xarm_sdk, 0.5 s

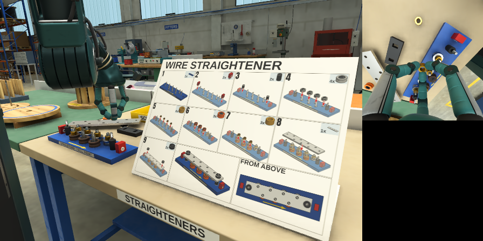R 154 334 99, 0 0 -100, -85 -53 0, 14, tips 0 -16 152, 13 7 152, -14 8 153. Base. Camera 134 -462 295, 28 92 -28, 95 -30 -5
arm.set_servo_cartesian([154.0, 334.4, 98.6, 179.8, 0.1, -58.1])
arm.set_gripper_position(83)
arm.move_thumb(0.0, -15.8, 152.0)
arm.move_index(12.9, 7.5, 152.0)
arm.move_middle(-13.6, 7.8, 152.7)
base.move(0.0, 0.0, 0.0)

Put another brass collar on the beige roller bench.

arm.set_servo_cartesian([203.2, 330.7, 30.0, 180.3, 0.0, -59.2])
arm.set_gripper_position(3)
arm.move_thumb(0.0, -5.9, 147.0)
arm.move_index(0.9, 0.4, 145.0)
arm.move_middle(1.4, -1.2, 143.7)
base.move(-0.1, 0.0, 0.0)
